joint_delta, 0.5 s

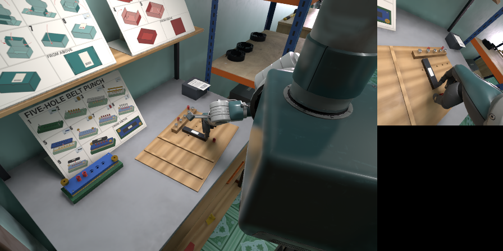R joints -49 46 18 127 6 -76 90, 258 -435 79, 1 0 -100, 41 -91 0, 13, tips 15 27 124, 16 66 126, 6 44 74, -10 40 66, -22 39 60. Torso joints 813. Base. Camera 141 264 736, 20 -73 -66, -96 -29 3

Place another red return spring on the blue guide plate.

R458432560459494554470501t500500500i500500500m500500500r500500500l500500500 B500500500
